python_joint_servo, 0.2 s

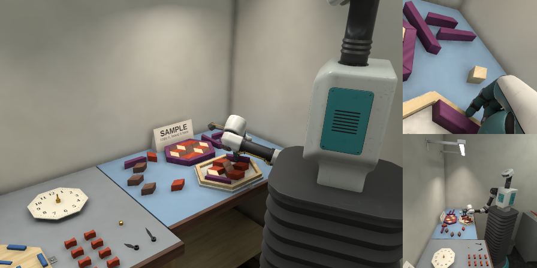R joints 3 12 99 -31 -99 82, 370 -415 44, 0 -10 -100, 4 -99 10, 14, tips 15 26 124, 15 68 125, 7 44 67, -10 43 59, -21 39 53. Torso joints 446. Base. Camera 11 919 730, 34 -85 -39, -93 -38 2
arm.servo_j([0.051, 0.203, 1.726, -0.550, -1.720, 1.425])
arm.gripper.move(0.014)
arm.move_thumb(0.015, 0.026, 0.124)
arm.move_index(0.015, 0.068, 0.125)
arm.move_middle(0.007, 0.044, 0.067)
arm.move_ring(-0.010, 0.043, 0.059)
arm.move_little(-0.021, 0.039, 0.053)
torso.move(0.446)
base.move(0.000, 0.000, 0.000)

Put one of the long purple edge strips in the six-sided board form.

arm.servo_j([0.070, 0.219, 1.754, -0.533, -1.766, 1.408])
arm.gripper.move(0.015)
arm.move_index(0.015, 0.069, 0.125)
arm.move_middle(0.006, 0.044, 0.072)
arm.move_ring(-0.010, 0.040, 0.063)
arm.move_little(-0.021, 0.039, 0.055)
